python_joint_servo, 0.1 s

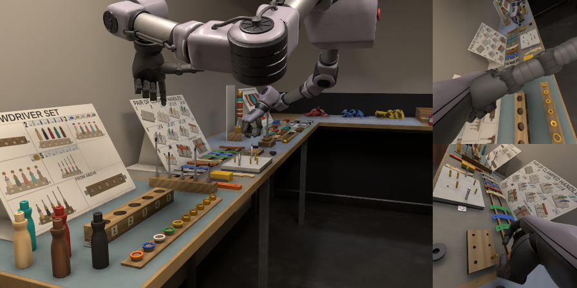R joints 3 50 50 -84 67 83, 405 -532 916, 1 1 -100, 66 75 1, 8, tips 15 30 109, 22 63 110, 5 44 74, -11 40 66, -27 38 59. L joints 7 56 108 -102 87 138, 390 329 1122, -9 15 -99, -49 85 17, 76, tips 122 -1 32, 30 -143 97, 5 -40 64, -11 -38 59, -27 -36 55. Torso joints 763. Base. Camera -73 1118 1196, 36 -92 -18, -93 -37 0
right.servo_j([0.058, 0.865, 0.872, -1.471, 1.173, 1.456])
right.gripper.move(0.008)
right.move_thumb(0.015, 0.030, 0.109)
right.move_index(0.022, 0.063, 0.110)
right.move_middle(0.005, 0.044, 0.074)
right.move_ring(-0.011, 0.040, 0.066)
right.move_little(-0.027, 0.038, 0.059)
left.servo_j([0.128, 0.975, 1.885, -1.781, 1.523, 2.406])
left.gripper.move(0.076)
left.move_thumb(0.122, -0.001, 0.032)
left.move_index(0.030, -0.143, 0.097)
left.move_middle(0.005, -0.040, 0.064)
left.move_ring(-0.011, -0.038, 0.059)
left.move_little(-0.027, -0.036, 0.055)
torso.move(0.763)
base.move(0.000, 0.000, 0.000)

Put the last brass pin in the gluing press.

right.servo_j([0.087, 0.832, 0.812, -1.500, 1.166, 1.409])
right.move_thumb(0.016, 0.030, 0.109)
right.move_middle(0.005, 0.043, 0.074)
right.move_ring(-0.012, 0.040, 0.066)
left.servo_j([0.129, 0.974, 1.884, -1.781, 1.524, 2.406])
left.move_index(0.031, -0.143, 0.097)
left.move_ring(-0.011, -0.037, 0.059)
left.move_little(-0.027, -0.035, 0.055)
